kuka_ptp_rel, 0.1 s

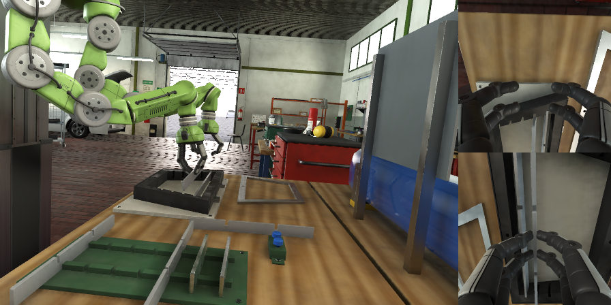R joints -43 -2 49 62 127 127 -5, 452 103 84, 18 -1 -98, -98 -1 -18, 0, tips 18 -7 146, 18 9 146, -18 9 146, -18 -8 146. L joints 27 -15 67 57 125 141 -81, 450 384 101, 0 0 -100, 100 0 0, 46, tips 18 31 131, 18 -31 131, -18 -31 131, -18 31 131. Torso joints 797. Base. Camera 633 -995 288, -6 99 -12, 99 7 8

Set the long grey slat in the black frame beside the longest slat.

R: PTP_REL {A1 -0.06, A2 0.08, A3 -0.08, A4 -0.05, A5 0.04, A6 -0.07, A7 0.10}
R: GRIP(0.1)
L: GRIP(45.5)
